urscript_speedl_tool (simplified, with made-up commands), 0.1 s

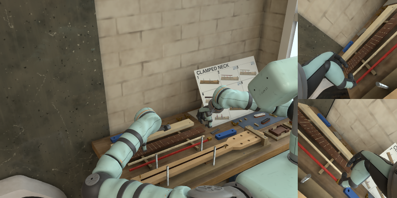R 218 660 1037, 1 100 0, -49 0 87, 11, tips 14 21 90, 15 53 91, 5 37 62. L -57 659 884, 0 100 0, 49 -1 -87, 11, tips 14 -21 90, 15 -53 91, 5 -36 62. Base. Camera 775, -2 45 89, 100 4 0

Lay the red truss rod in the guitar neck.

right: speedl(in_tool([0.012, 0.015, 0.112, 0.00, 0.00, 0.00]), a=5)
right: rq_move(224)
right: set_thumb([-0.001, 0.025, -0.001])
right: set_index([0.000, 0.000, 0.000])
right: set_middle([0.010, 0.000, 0.006])
left: speedl(in_tool([0.018, -0.026, 0.107, 0.00, 0.00, 0.00]), a=5)
left: rq_move(225)
left: set_thumb([0.006, -0.015, -0.001])
left: set_index([0.000, 0.000, 0.000])
left: set_middle([0.000, 0.010, 0.003])
set_base([0.000, 0.000, 0.00])
